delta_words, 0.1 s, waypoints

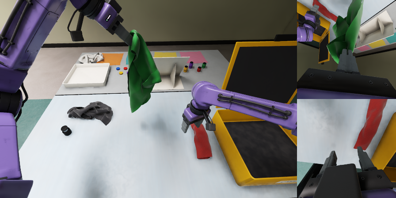R 193 518 328, 0 100 0, 92 0 39, 60. L -65 174 441, 54 76 35, -55 0 84, 3. Base. Head 9 46. Camera 720, 0 72 70, 100 0 0

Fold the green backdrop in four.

R right 1 L near 1 tipleft 1 close 1 B500500499 E499503
